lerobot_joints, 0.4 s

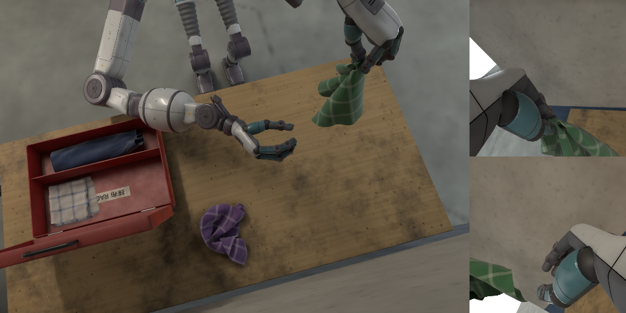R joints 94 39 -57 104 6 -16 152, 865 35 1073, 19 97 15, 98 -20 6, 26, tips 22 35 154, 30 81 155, 6 81 154. L joints 151 24 -68 73 49 -115 62, 857 175 1369, 17 13 -98, -80 -56 -22, 0, tips 21 -47 154, 30 -64 155, 5 -61 154. Torso joints 283. Base. Camera 1165 -187 2020, -29 6 -96, 30 95 -4
{"right_j1.pos": 94.2, "right_j2.pos": 38.6, "right_j3.pos": -57.0, "right_j4.pos": 104.5, "right_j5.pos": 5.7, "right_j6.pos": -15.7, "right_j7.pos": 151.9, "right_grip.pos": 22, "right_thumb_x.pos": 21.8, "right_thumb_y.pos": 35.1, "right_thumb_z.pos": 153.6, "right_index_x.pos": 29.9, "right_index_y.pos": 81.3, "right_index_z.pos": 154.8, "right_middle_x.pos": 5.9, "right_middle_y.pos": 81.4, "right_middle_z.pos": 154.4, "left_j1.pos": 151.0, "left_j2.pos": 24.4, "left_j3.pos": -68.1, "left_j4.pos": 72.9, "left_j5.pos": 49.1, "left_j6.pos": -115.0, "left_j7.pos": 62.4, "left_grip.pos": 0, "left_thumb_x.pos": 20.5, "left_thumb_y.pos": -47.5, "left_thumb_z.pos": 154.3, "left_index_x.pos": 30.0, "left_index_y.pos": -63.8, "left_index_z.pos": 155.2, "left_middle_x.pos": 5.0, "left_middle_y.pos": -61.3, "left_middle_z.pos": 154.2, "t1.pos": 283.0, "forward.pos": 0.0, "left.pos": 0.0, "turn_left.pos": 0.0}

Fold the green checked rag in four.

{"right_j1.pos": 94.2, "right_j2.pos": 38.7, "right_j3.pos": -57.0, "right_j4.pos": 104.5, "right_j5.pos": 5.7, "right_j6.pos": -15.7, "right_j7.pos": 151.9, "right_grip.pos": 22, "right_thumb_x.pos": 21.7, "right_thumb_y.pos": 34.9, "right_thumb_z.pos": 153.6, "right_index_x.pos": 29.9, "right_index_y.pos": 81.3, "right_index_z.pos": 154.8, "right_middle_x.pos": 5.9, "right_middle_y.pos": 81.4, "right_middle_z.pos": 154.4, "left_j1.pos": 151.0, "left_j2.pos": 24.4, "left_j3.pos": -68.1, "left_j4.pos": 72.9, "left_j5.pos": 49.1, "left_j6.pos": -115.1, "left_j7.pos": 62.4, "left_grip.pos": 0, "left_thumb_x.pos": 25.6, "left_thumb_y.pos": -84.1, "left_thumb_z.pos": 138.4, "left_index_x.pos": 28.3, "left_index_y.pos": -39.5, "left_index_z.pos": 144.7, "left_middle_x.pos": 6.5, "left_middle_y.pos": -52.0, "left_middle_z.pos": 149.1, "t1.pos": 283.0, "forward.pos": 0.1, "left.pos": 0.0, "turn_left.pos": 0.0}
